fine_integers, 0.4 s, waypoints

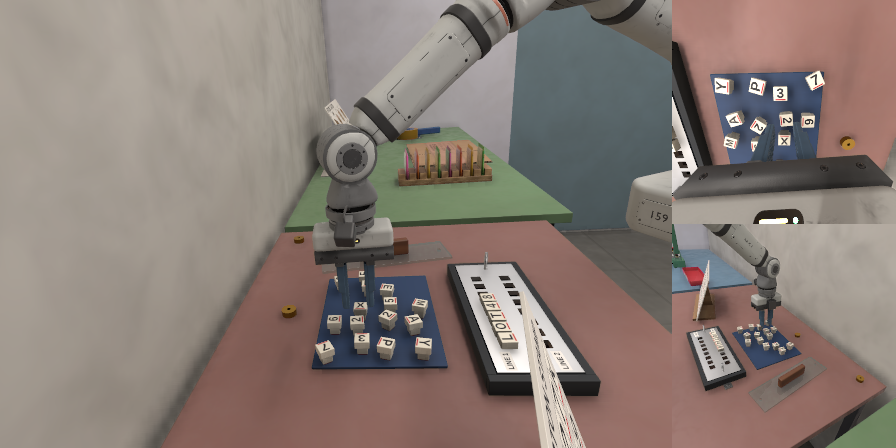R 724 -94 69, 0 0 -100, 94 -34 0, 25. Base. Camera 895 394 397, -27 -89 -37, -94 32 -9
72446,-9378,6871,-25732,-18015,30,2531,0,0,0

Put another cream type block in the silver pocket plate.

72988,-9537,5818,-25761,-18056,-44,2531,-9,0,-6
